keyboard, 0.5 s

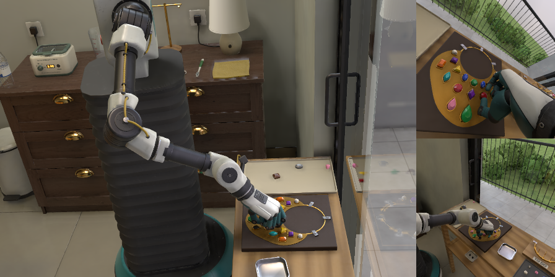R 67 1061 1143, 0 100 0, 95 0 -31, 9, tips 18 30 107, 18 64 108, 7 44 71, -9 40 61, -21 39 57. Base. Camera 1086, -6 54 84, 99 10 0

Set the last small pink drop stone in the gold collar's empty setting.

> d53 r4 w74 e6 x1 middle 0 0 2 ring 0 0 4 little 0 0 2
